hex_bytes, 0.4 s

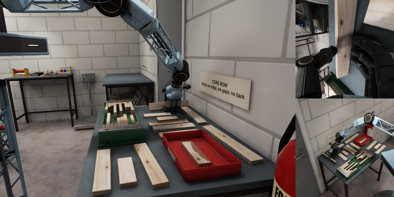R 116 295 1141, -16 75 64, 19 66 -73, 33, tips 0 -31 175, 30 25 178, 0 25 178, -30 25 178. Camera 336, -1 22 97, 100 3 0

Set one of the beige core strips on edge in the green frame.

7F48487504C47F780BC428007F38038008167F68008147FF8008157FF
